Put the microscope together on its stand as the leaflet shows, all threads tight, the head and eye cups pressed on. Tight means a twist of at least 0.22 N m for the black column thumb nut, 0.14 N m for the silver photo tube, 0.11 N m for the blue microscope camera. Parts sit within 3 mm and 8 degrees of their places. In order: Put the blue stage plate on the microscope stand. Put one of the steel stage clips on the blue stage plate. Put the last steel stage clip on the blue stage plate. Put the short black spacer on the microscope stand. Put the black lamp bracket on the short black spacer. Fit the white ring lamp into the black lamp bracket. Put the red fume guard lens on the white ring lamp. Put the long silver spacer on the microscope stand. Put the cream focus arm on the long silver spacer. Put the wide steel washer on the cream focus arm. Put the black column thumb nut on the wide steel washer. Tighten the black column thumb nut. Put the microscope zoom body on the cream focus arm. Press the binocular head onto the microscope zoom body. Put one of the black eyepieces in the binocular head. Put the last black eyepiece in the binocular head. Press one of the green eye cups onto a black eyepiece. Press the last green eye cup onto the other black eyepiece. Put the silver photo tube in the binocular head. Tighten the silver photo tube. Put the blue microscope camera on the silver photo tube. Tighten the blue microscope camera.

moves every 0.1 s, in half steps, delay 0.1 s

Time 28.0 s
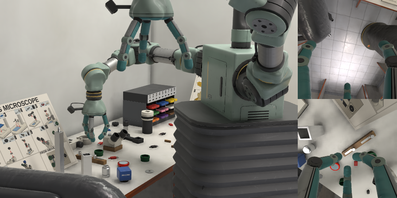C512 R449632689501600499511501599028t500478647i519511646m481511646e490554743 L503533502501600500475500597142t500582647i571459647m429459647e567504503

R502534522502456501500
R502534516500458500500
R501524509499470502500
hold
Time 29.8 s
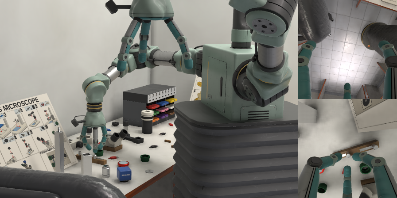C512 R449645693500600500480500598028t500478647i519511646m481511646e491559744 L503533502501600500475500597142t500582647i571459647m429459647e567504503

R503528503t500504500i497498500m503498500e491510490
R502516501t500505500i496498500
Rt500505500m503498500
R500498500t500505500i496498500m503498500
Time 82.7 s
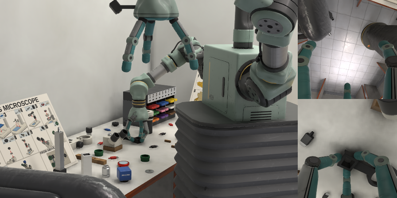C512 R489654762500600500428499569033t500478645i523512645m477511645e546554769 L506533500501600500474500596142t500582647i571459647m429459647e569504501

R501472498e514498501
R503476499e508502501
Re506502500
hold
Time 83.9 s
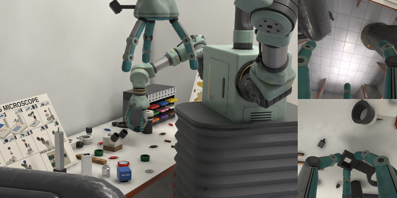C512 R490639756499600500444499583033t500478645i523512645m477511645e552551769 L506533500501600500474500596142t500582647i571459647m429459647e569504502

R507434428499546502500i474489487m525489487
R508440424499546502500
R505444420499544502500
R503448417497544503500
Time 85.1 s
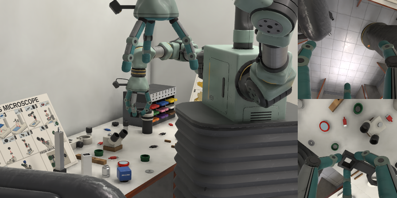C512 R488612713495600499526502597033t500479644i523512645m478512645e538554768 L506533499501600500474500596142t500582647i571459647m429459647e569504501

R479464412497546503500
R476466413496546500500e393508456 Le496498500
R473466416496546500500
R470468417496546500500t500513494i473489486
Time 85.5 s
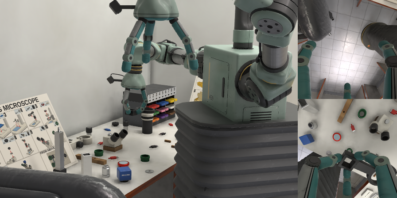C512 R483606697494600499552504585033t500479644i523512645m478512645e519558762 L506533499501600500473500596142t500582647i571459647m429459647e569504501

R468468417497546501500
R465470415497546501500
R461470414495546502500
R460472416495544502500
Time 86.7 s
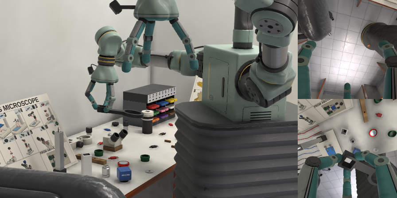C512 R459594653490600498598510517033t500479644i523512645m478512645e477556723 L506533499501600500474500596142t500582647i571459647m429459647e570504501

R436488438495546502500
R432490439495544502500
R429494440493544502500e476488430
R428496444493544502500
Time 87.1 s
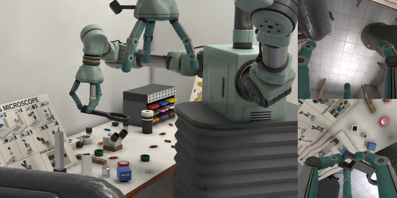C512 R447592642489599498599511488032t500479644i523513645m478512645e471555710 L506533499501600500474500596142t500582647i571459647m429459647e570504501

R430498449493544502500t500512495
R434500455495542502500
R442506462495536502500e489496446
R453510471495528502500
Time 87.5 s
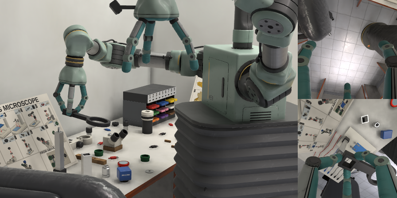C512 R434592632488599497592510462032t500479644i523513645m478512645e468553698 L506533499501600500474500596142t500582647i571459647m429459647e570504501

R474508483497518501500
R490504494
hold
Rt500511495m528491485
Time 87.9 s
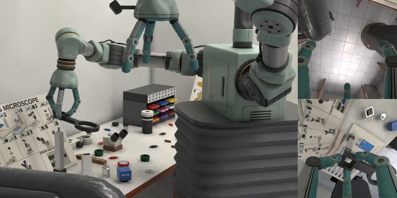C512 R429594629488599498587510452032t500479644i523513645m478512645e467553692 L506533499501600500474500596142t500582647i571459647m429459647e570504501

hold
hold
hold
R502498505i471490484
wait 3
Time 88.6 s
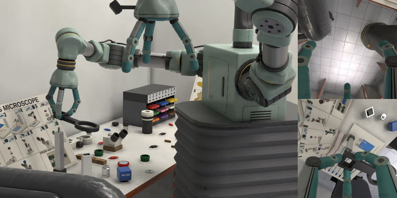C512 R429594629487599497587510452032t500479644i523513645m478512645e467553692 L506533499501600500474500596142t500582647i571459647m429459647e570504501

R500518504500500496500
R499538504498500493500
R499550504t500510496
R501544503
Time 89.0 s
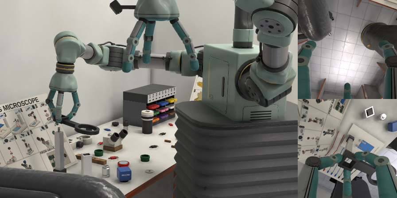C512 R429598629490599497587507452032t500479644i523513645m478512645e467555692 L506533499501600500474500596142t500582647i571459647m429459647e570504501

R501532503
R504524501
R502514501
R501508503
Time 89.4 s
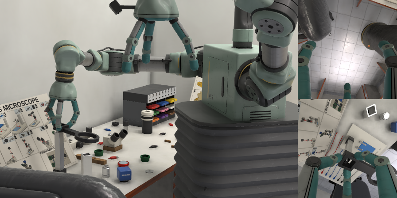C512 R428605629490599497587507452033t500479644i523513645m478512645e467560692 L506533499501600500474500596142t500582647i571459647m429459647e570504501

R497502501
R494500500
R492500499501500498500
R492500499500500494500
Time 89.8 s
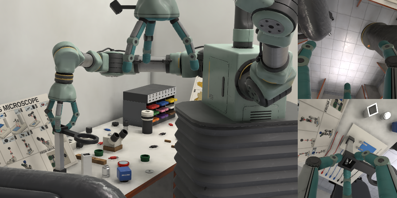C512 R428605629490599497588507452032t500479644i523513645m478512645e467561692 L506533499501600500474500596142t500582647i571459647m429459647e570504501

R493502502503500488500
R495502502504500484500
R495502502507500483500t500509496i471491485m528491485
R497502501504500484500m528492486
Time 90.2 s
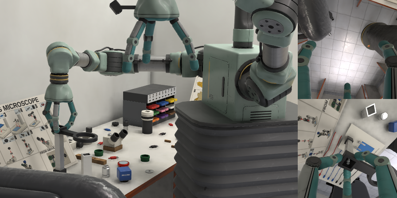C512 R427606628498600499588501452032t500480644i523513645m478512645e466559689 L506533499501600500474500596142t500582647i571459647m429459647e570504501

R499504504
R502506505501502496500
hold
hold
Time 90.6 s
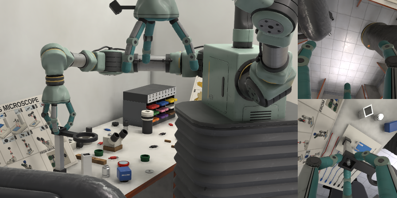C512 R426607628504600500588497452032t500480644i523513645m478513645e466558685 L506533499501600500474500596142t500582647i571459647m429459647e570504501

R502500505500500500500t500508497i471490484
hold
Ri471491484
R502502505
R502518505
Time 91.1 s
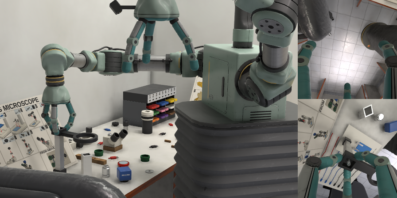C512 R426607628504600501588497452033t500479644i523513645m477513645e466558685 L506533499501600500474500596142t500582647i571459647m429459647e570504501

R502536505
R504556506i470491484
R504566506
R504564506
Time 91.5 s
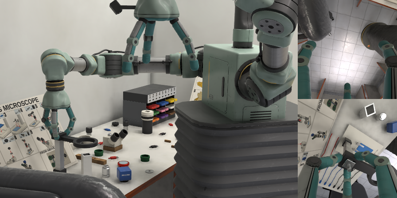C512 R427613628504600501588497452033t500479644i523513645m477512645e466562685 L506533499501600500474500596142t500582647i571459647m429459647e570504501

R504556506
R504542506
R502532505t500506498i477492489m522494491
R502518505t500502499i492497497m508498497
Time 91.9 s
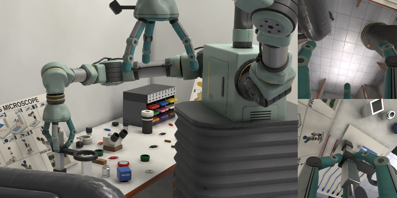C512 R427623628504600500588497452033t500480644i523513645m477513645e467569685 L506533499501600500474500596142t500582647i571459647m429459647e570504501

Rt500499500i501500500m499500500
Rt500498500i502501500m499501500
Rt500497500i503502500m498501500
Rt500496500i503502500m498502500
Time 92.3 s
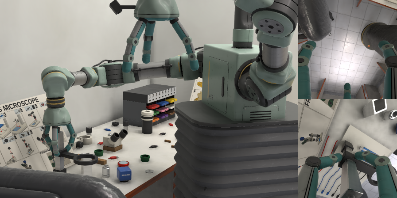C512 R427625629504600500588497452037t500478645i524514646m475513646e467570685 L506533499501600500474500596142t500582647i571459647m429459647e570504501

R503496503t500491501i505503500m495504500
R503482503497496503500t500491502i504502501m495505501
R505470504493492508500t500492502i503502501
R506470507485484516500m499501501
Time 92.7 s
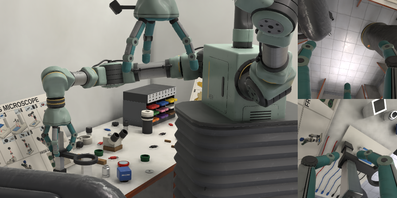C512 R427625629504600500588497452049t500470646i529516646m470517646e467570686 L506533499501600500474500596142t500582647i571459647m429459647e570504501

R510482508479476520500
R509492510476472523500t500499500m501499500e519538567
R509494510473470524500e521544566
R506496511475470527500
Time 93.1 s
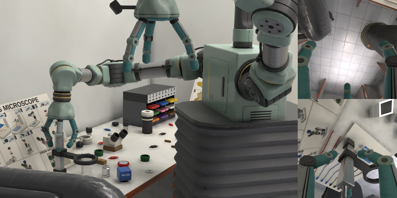C512 R427621630493599489593502464054t500466647i530517646m469518647e469572696 L506533499501600500474500596142t500582647i571459647m429459647e570504501

R506496511475470527500t500505500i497498500m504497500
R509496510475470527500i496498500m505497500
R509496510473470526500t500509500i492496500m508495500
R510498508473470526500t500505500i491495500m505497500
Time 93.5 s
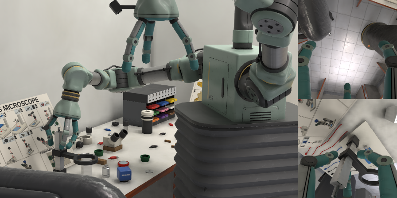C512 R428621631481594472597514481048t500469647i528516646m472516647e473579708 L506533499501600500473500596142t500582647i571459647m429459647e570504501

R508502507476472523500t500505500i496498500m505497500
R504522506483480517500t500502500m502499500
R503544503t500506498i494496497m508495497
R503558503t500502500i498499500m503499500
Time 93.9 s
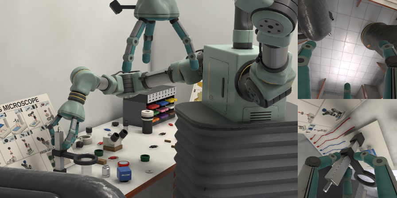C512 R429622631475585455596526494034t500475647i522513647m478513647e479586717 L506533499501600500474500596142t500582647i571459647m429459647e570504501

R501560503t500505498i493496497m507496497
R501550503t500505498i494497498m506497497
R502540501t500499501i501501501m499500501
R502524501m497501502
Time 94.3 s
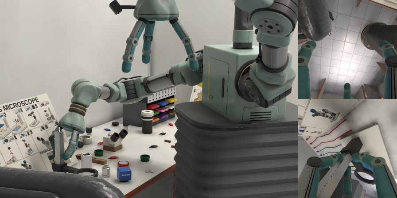C512 R429632631475585453596526495023t500480645i516509644m483511645e482593718 L506533499501600500474500596142t500582647i571459647m429459647e570504501

Rt500497502m496501502
R502500501m498500501
Rm499500500
Rm501500500
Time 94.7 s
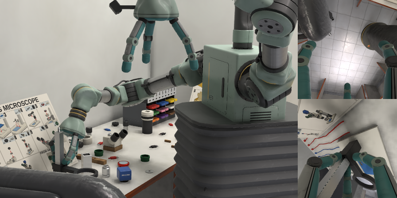C512 R429636631474585453596526495030t500477647i519511646m480511647e483594717 L506533499501600500474500596142t500582647i571459647m429459647e570504501

R503492503t500501499
R508474514
R516452526t500497500i504502501m497502500
R526426543t500488500i511506500m489506499
R537414558t500480500i518510500m482510500
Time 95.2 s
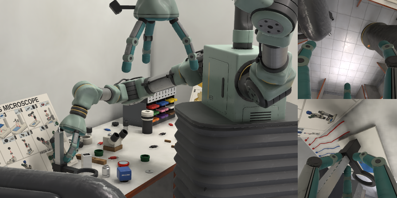C512 R430632633474584453596527495030t500477646i520511646m480512647e483592719 L506533499501600500474500596142t500582647i571459647m429459647e570504501

R554422577t500475500i522513500m478513500
R567442593t500480500i518510500m482510500
R576464601
R579476604
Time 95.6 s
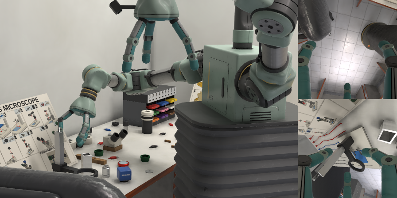C512 R438619645474584453596527495079t500452647i541524647m459524647e489585733 L506533499501600500474500596142t500582647i571459647m429459647e570504501

R584486604
R584492604i501501500
R583498601
R580502602501500498500
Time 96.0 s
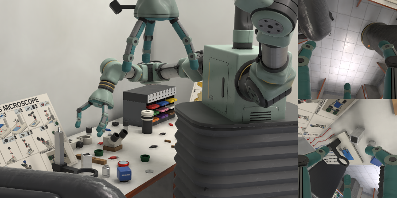C512 R453616664474584453596527495089t500447647i545526647m454526647e505577751 L506533499501600500474500596142t500582647i571459647m429459647e570504501

R582506603503500497500
R581506605508500497500
R584508604511500494500
R584508604514500492500
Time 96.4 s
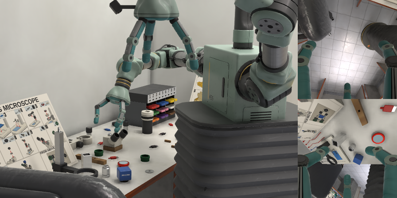C512 R467617683475586455596526495090t500447647i546526647m454526647e526559764 L506533499501600500474500596142t500582647i571459647m429459647e570504501

R585510602514500491500
R585512602514500491500
R584512604514500491500
R583514606514500491500e579428490
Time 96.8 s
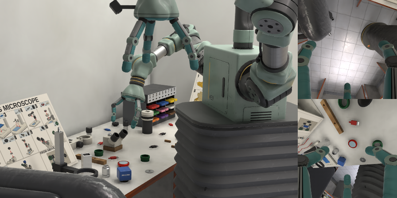C512 R482619702479590462598522497090t500447647i546526647m454526647e542537766 L506533499501600500474500596142t500582647i571459647m429459647e570504501

R584516604514500491500
R585522602514500491500
R585524602514500491500
R583522601516500491500
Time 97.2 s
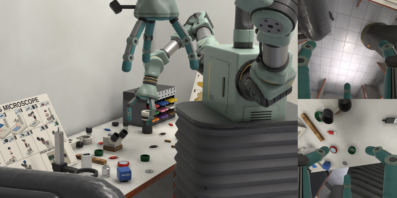C512 R496623721484594470599517499090t500447647i546526647m454526647e556525764 L506533499501600500474500596142t500582647i571459647m429459647e569504501

R582520599516500491500
R580520596516500491500
R581522594514500491500
R581524594514500491500
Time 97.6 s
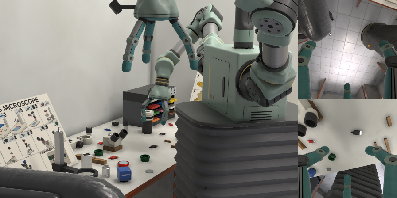C512 R511627739488597479599512500090t500447647i546526647m454526647e565519761 L506533499501600500474500596142t500582647i571459647m429459647e569504501

R580526596516500491500
R580528596516500491500e529502496
R580532598516500491500e523510501
R579536595514500491500
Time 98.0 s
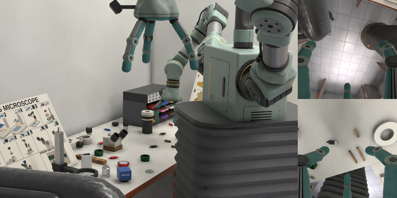C512 R525632756493599488600507501090t500447647i546526647m454526647e571517760 L506533499501600500474500596142t500582647i571459647m429459647e569504501

R570534585514500492500
R558532570511500494500
R544532552510500495500
R534530539509500495500
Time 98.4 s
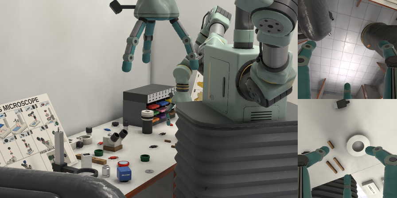C512 R538639772498600496600502501090t500447647i546526647m454526647e574521761 L506533499501600500473500596142t500582647i571459647m429459647e569504501

R521520523
hold
hold
hold
